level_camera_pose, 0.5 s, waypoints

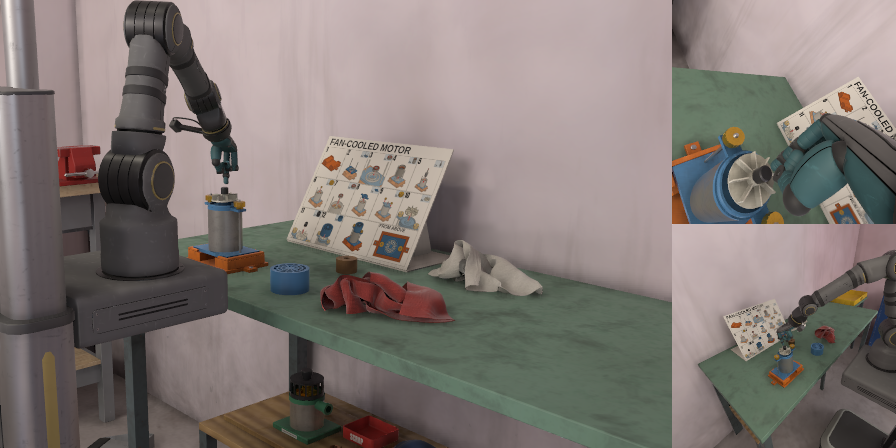R -248 266 1817, 0 100 -1, 40 1 92, 0, tips 18 37 67, 14 45 106, 5 36 63. Base. Camera 463, 0 20 98, 100 -1 0
R438567704500600499540501592000t500500500i500500500m500500500 B500500500

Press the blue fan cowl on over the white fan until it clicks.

R438563704500600499539501592000t500500501i500498499
